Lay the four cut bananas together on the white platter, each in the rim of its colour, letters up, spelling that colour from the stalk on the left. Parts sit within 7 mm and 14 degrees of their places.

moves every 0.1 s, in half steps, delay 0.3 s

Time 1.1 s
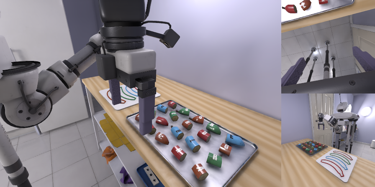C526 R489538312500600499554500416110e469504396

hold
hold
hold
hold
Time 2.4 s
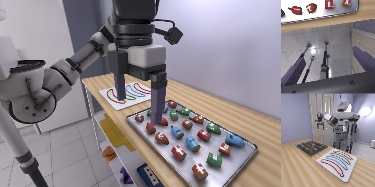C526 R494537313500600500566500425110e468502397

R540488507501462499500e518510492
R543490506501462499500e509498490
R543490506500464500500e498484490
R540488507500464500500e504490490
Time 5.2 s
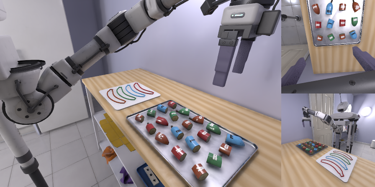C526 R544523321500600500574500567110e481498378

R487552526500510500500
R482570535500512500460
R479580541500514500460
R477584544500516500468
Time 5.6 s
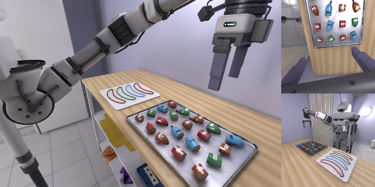C526 R542530325500600500577500564090e479501383

R477586544500516500500
R478586542500516500500
R478586542499516501500
R478586542499518501500
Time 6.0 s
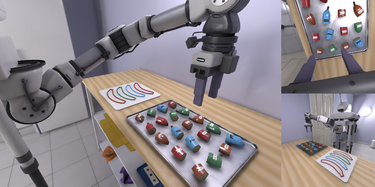C526 R538547334500600500584500555046e474510395

R478584542500518500500
R478584542500516500500
R479576538500514500500
R482566532500512500500
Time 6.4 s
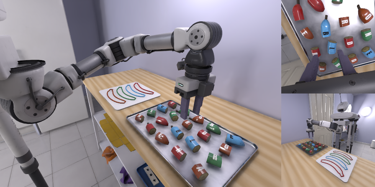C526 R533566343500600500590500543044e468520405

R487548523500510500500
R492530517
R496514507501502501500
hold
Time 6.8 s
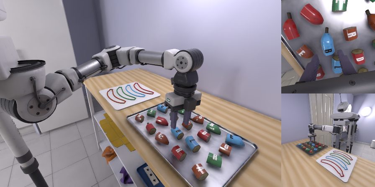C526 R529580350500600500594500535044e463528412

R500500500500500500500
hold
R500502500
R501516499
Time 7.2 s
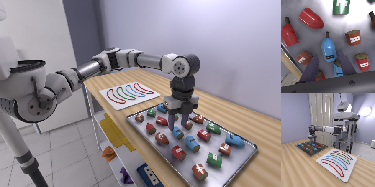C526 R529582351500600500594500534044e462529412

R504530498500502500500
R504536498
R503532500500500500488
R500520500
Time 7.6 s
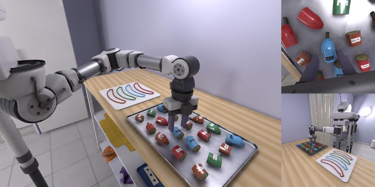C526 R529585351500600500594500534044e463531412

hold
R500502500
R500502500
hold
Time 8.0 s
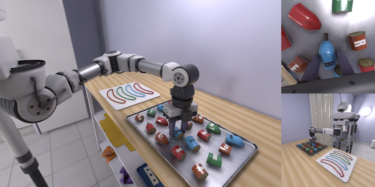C526 R529590351500600500594500534033e463533412

hold
R500488500
R499472501
R499456504e499488499
R496448510e493486502
R487454529500502500500e476484511
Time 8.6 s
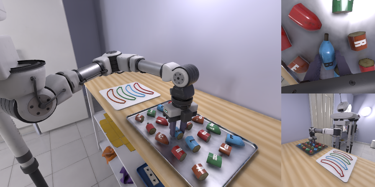C526 R529588351500600500594500534032e463531412

R474464549e456484522
R465470571500502500500
R459476584500504500500
R455486591
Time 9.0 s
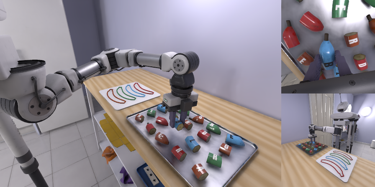C526 R527579355500600500594500533032e457528415

R454496596500502500500
R454500596500504500500
R454500596
R454500596500504503500
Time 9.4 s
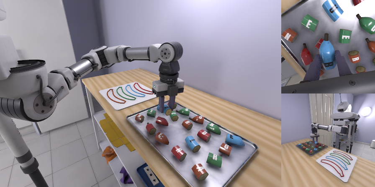C526 R519574373501600500595499531032e440529422

R454500596
R454500596501504501500e424486504
R454500596e425478499
R454498596500502500500
